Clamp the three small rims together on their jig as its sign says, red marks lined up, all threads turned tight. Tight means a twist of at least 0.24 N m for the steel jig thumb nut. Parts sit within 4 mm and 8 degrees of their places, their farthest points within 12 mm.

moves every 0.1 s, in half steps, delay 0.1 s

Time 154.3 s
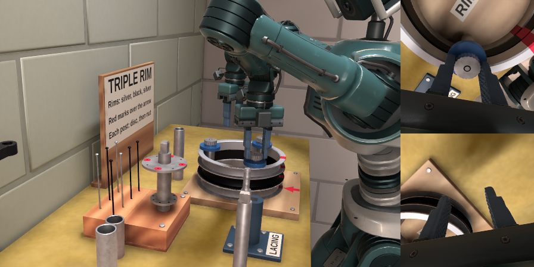C516 R530581549500600500565500576049e577513607 L539582482499600499600501505033e513501416

L500500502501606494500
L500500502501606494500e493520495
L500500502502608496500
L500500502500608496500e493518495
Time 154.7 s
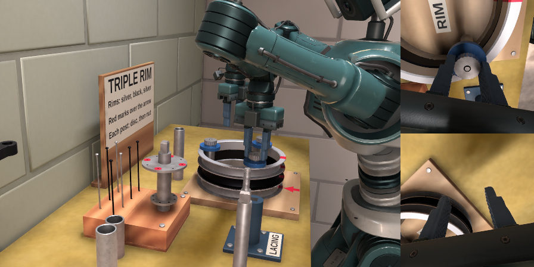C516 R530581549500600500565500576049e577513607 L539582482499600500568501427033e511506415

L500500502500606496500
L500500502500606496500e494518497
L498500502500608496500
L498502502500608496500e496512500
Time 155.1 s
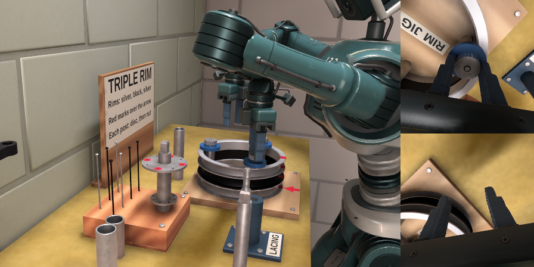C516 R530581549500600500565500576049e577513607 L539582482500600501497501400033e510510414

L498502502500608498500
L498502502500606498500
L498502502502606498500e496514498
L500502502502602498500
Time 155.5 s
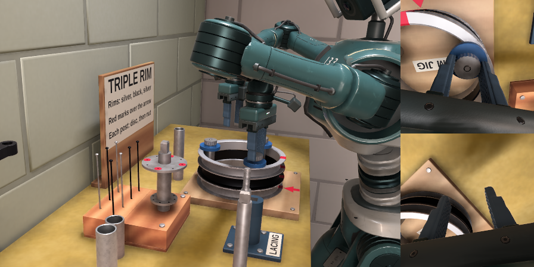C516 R530581549500600500565500576049e577512607 L539582482500600500434500425033e509513414

L500502500502592498500
L500502500502566498500
L500502500500532498500
hold
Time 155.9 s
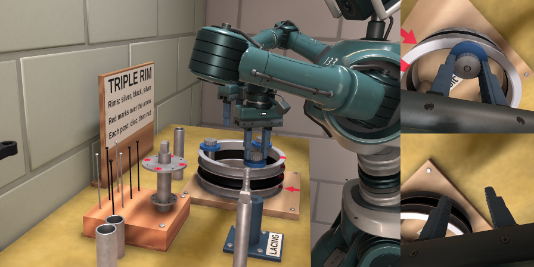C516 R530581549500600500565500576049e577513607 L539582482499600500402499479033e508515414

hold
L500500500500500498515
hold
hold
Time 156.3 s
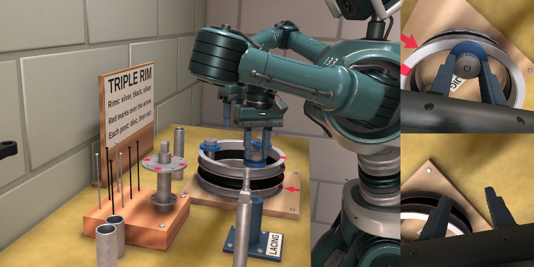C516 R530581549500600500565500576049e577513607 L539582482499600500401499483038e508515414

hold
L500500500500494500500
L500500500500466500500e502490498
L500500500500436502500
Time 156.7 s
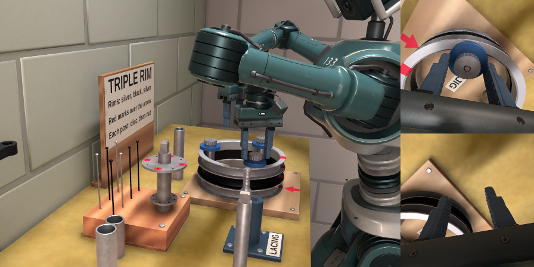C516 R530581549500600500565500576049e577512607 L539582482500600500402500479048e508515414

L500500500500412502500
L500500500498398502500e504488502
L500500500498392502500
L500500502500392502500
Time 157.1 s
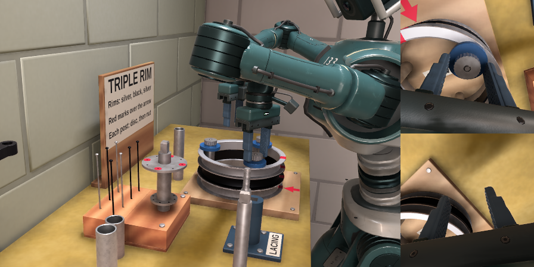C516 R530581549500600500565500576049e577513607 L539582482500600500436500423048e509512414

L500500502500392502500e506482501
L500500500498392502500
L500500500498392502500
L500500500498392502500
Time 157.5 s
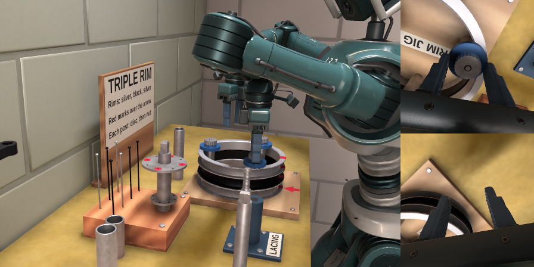C516 R530581549500600500565500576049e577513607 L539582482500600500509500400048e510509415

L500500500498392502500e506480503
L500500500498392504500
L500498500498392504500
L500500500500392502500
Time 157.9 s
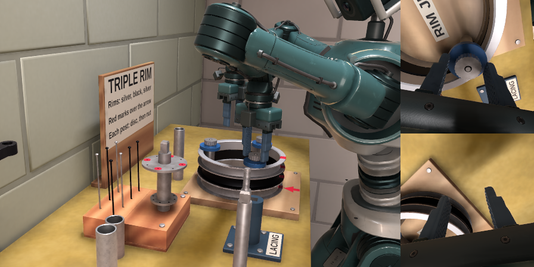C516 R530581549500600500565500576049e577513607 L539582482500600499577500437048e511505415

L500500500500392502500e508480503
L500500500498390502500
L502500502498392502500
L500500500498392502500e509478505
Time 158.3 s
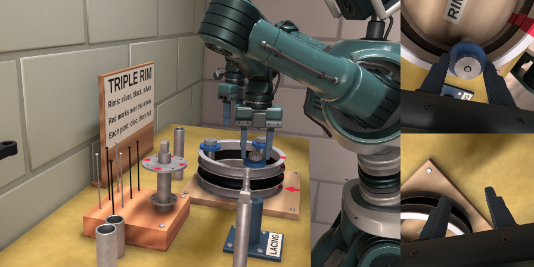C516 R530581549500600500565500576049e577512607 L539582482500600500599500511048e513501416

L500498500500392504500
L500500500498392504500
L500500500498392502500
L500500500500394502500e513474506
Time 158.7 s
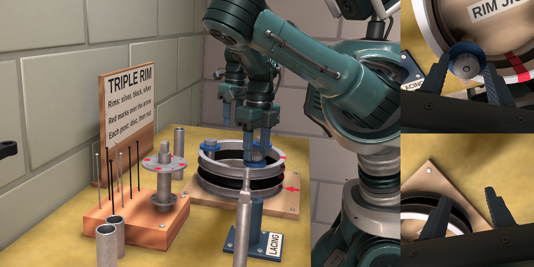C516 R530581549500600500565500576049e577513607 L539582482500600500563501578048e515497418

L500498502500402502500
L500500500498418500500
L500500500498450500500
hold
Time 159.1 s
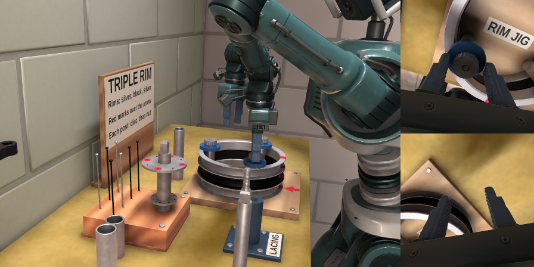C516 R530581549500600500565500576049e577513607 L539582482500600500502500600048e517493419

hold
hold
L500500500500500500460
L500500500500500500460
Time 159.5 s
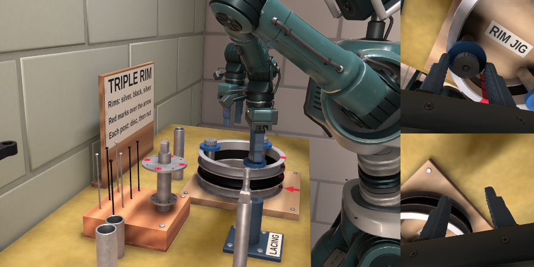C516 R530581549500600500565500576049e577513607 L539582482500600500499500600044e517492419

L500500500500500500460
L500500504502500500465
hold
hold
L500500504502518500500
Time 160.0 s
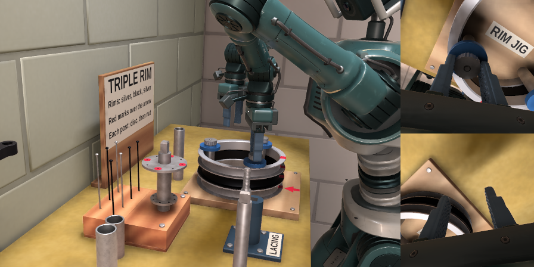C516 R530581549500600500565500576049e577513607 L539582482500600499499501600033e517492419

L500500504502550498500
L500500504502580498500e491516493
L500500502504598499500
L500500502504606499500
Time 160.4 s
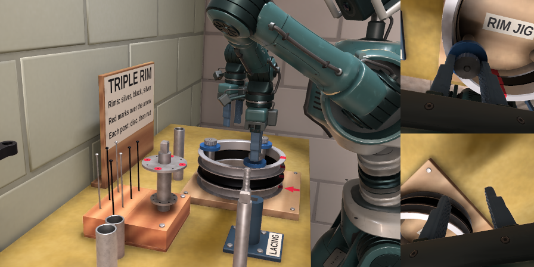C516 R530581549500600500565500576049e577513607 L539582482500600499547501588033e515496418

L500502502502610496500e489524493
L500502502502610496500
L500502502502608496500
L500502502502608496500e489522491
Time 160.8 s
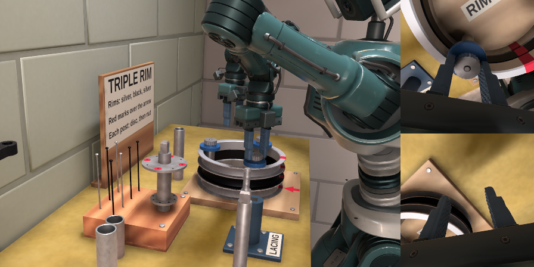C516 R530581549500600500565500576049e577513607 L539582482499600499596501528033e513500417

L500502502502610496500
L500502502503610494500
L500502502503608494500e493522491
L500502500501608494500
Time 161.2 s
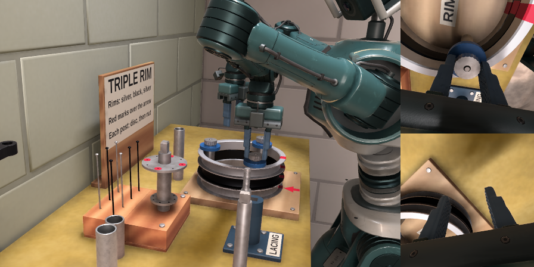C516 R530581549500600500565500576049e577513607 L539582482499600500592501460033e512504416

L498502500500610496500
L498502500500610496500e494518497
L498502500500608496500
L498502500500608498500
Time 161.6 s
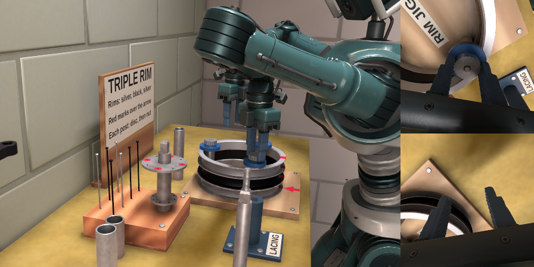C516 R530581549500600500565500576049e577512607 L539582482500600501527501404033e510508414

L498502502500608498500e494516499
L498502502500610498500
L498502502502610498500e496514500
L498502502502610498500
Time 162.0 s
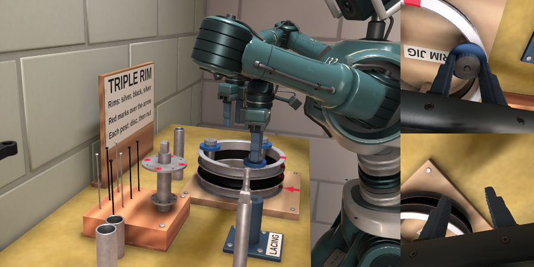C516 R530581549500600500565500576049e577513607 L539582482500600500451500413033e509512414

L498502502502608496500
L498502502502602496500e498514498
L498504502502592496500
L498502502502568498500
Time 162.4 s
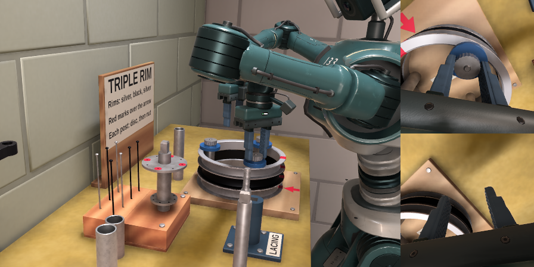C516 R530581549500600500565500576049e577513607 L539582482500600499408499461033e509514414

L500502502502534498500
hold
hold
L500502502500500498515
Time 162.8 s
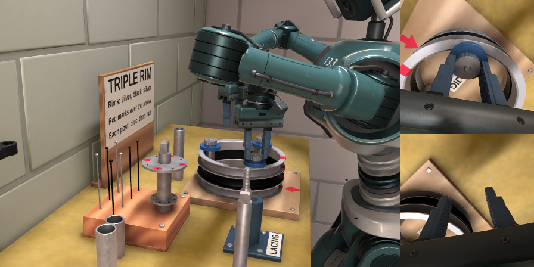C516 R530581549500600500565500576049e577513607 L539582482499600500401499483033e508515414

hold
hold
hold
L500500498500494500500
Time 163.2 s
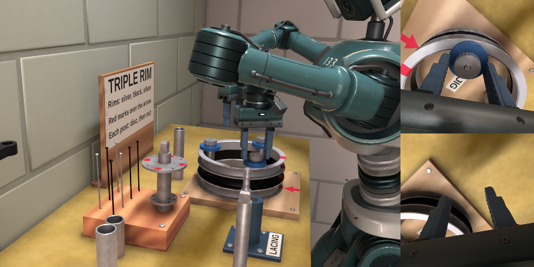C516 R530581549500600500565500576049e577513607 L539582483500600500401500484048e508515414

L500500500500466500500
L498500500500434502500e502488496
L498500500500408502500
L500500500498396502500
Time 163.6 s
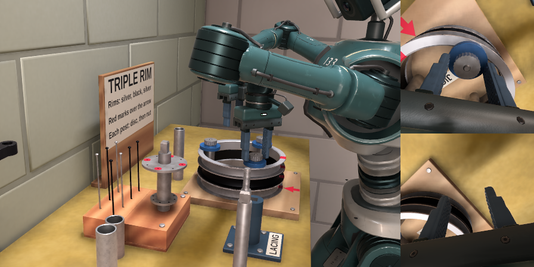C516 R530581549500600500565500576049e577513607 L539582482500600500417500444048e509514414

L502500500498390502500e504484502
L500500500498390502500
L500500500500390502500
L500500500498390504500e504480502
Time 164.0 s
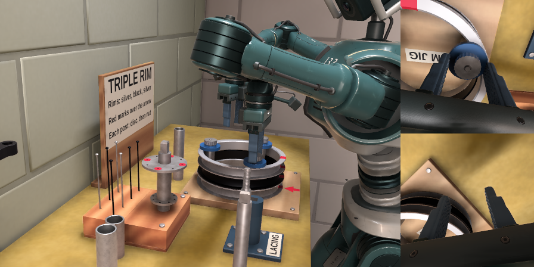C516 R530581549500600500565500576049e577513607 L539582482500600500472500404048e509511414

L500500500498390504500
L500500502498388502500
L500500500500388502500e506484501
L500500500500390502500
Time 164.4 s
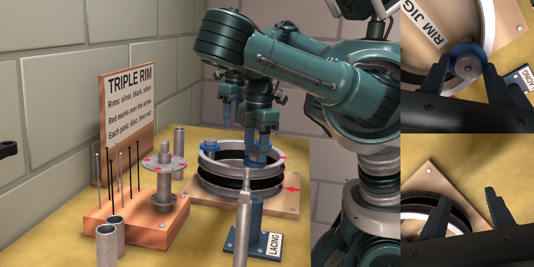C516 R530581549500600500565500576049e577513607 L539583482500600500559500419048e510507415

L502500500498390502500
L502500502498390502500e507478507
L500500500498390502500
L498498500498390504500
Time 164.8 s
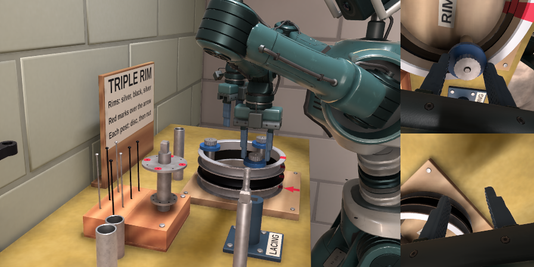C516 R530581549500600500565500576049e577513607 L539583482500600500599500486048e512503416

L500498500498388504500
L500500500500388502500e511476505
L500500500500390502500
L500500500498390502500
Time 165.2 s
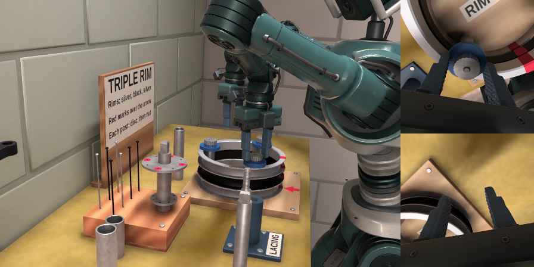C516 R530581549500600500565500576049e577513607 L539582482500600500578500562048e514498417

L500500500498390502500
L500500502498392502500
L500500500498400502500e513474510
L500500500500416502500
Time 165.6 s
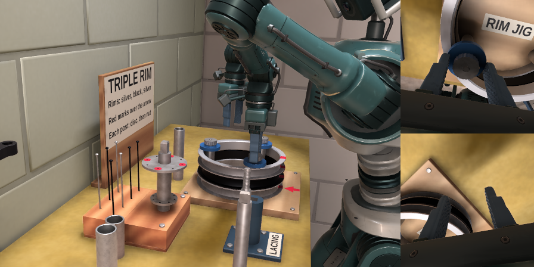C516 R530581549500600500565500576049e577513607 L539583482500600500521500598048e515496418

L500500500500450502500
L500500500500482500500
hold
hold
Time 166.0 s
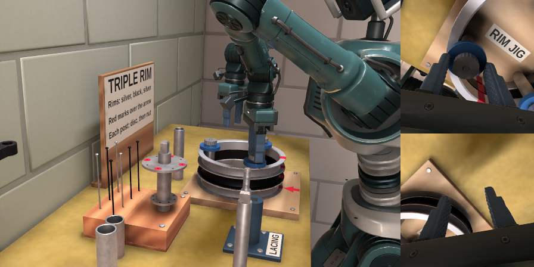C516 R530581549500600500565500576049e577513607 L539583482500600500490500599048e517492419

L500500500500500500460
L500500500500500500460
L500500500500500500460
L500498504500500500465
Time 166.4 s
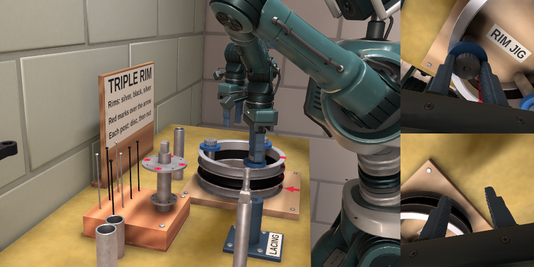C516 R530581549500600500565500576049e577513607 L539583482500600500490500599034e517492419

L500498504500506500500
L500500504500534500500
L500500502502566500500
L500500502502590498500
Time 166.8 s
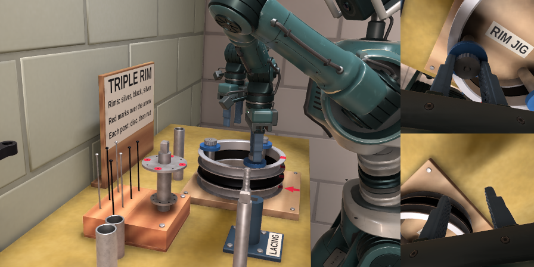C516 R530581549500600500565500576049e577513607 L539583482500600500506500600033e517493419

L500500502502602498500e491520495
L500500502502608498500
L500500502502608498500
L500500502502608496500
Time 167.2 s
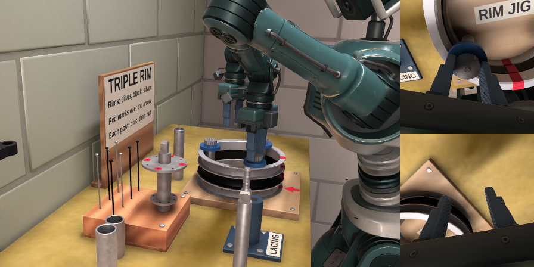C516 R530581549500600500565500576049e577513607 L539583482499600499577501564033e514499417

L500500502502608496500e491520491
L500500500502586498500
L500500498500556498500
L500502498500542498500
